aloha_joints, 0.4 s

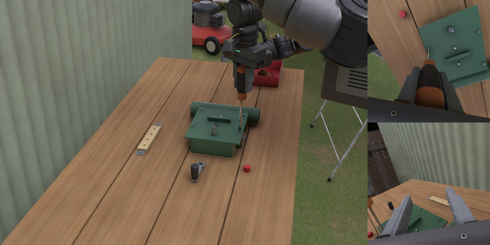R joints 62 53 -112 110 30 14 -120, 500 -123 191, 40 91 0, 91 -40 0, 54. L joints 108 3 -109 122 -64 6 102, 382 32 200, 0 -4 -100, 97 -26 1, 29. Torso joints 802. Base. Camera -109 1059 721, 48 -72 -49, -83 -55 -1
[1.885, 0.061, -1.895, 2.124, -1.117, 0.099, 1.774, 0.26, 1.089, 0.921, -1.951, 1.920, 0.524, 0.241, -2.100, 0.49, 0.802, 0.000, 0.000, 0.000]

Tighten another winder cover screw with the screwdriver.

[1.913, 0.038, -1.941, 2.099, -1.069, 0.145, 0.839, 0.00, 1.090, 0.921, -1.951, 1.919, 0.523, 0.242, -2.098, 0.49, 0.802, 0.000, 0.000, 0.000]
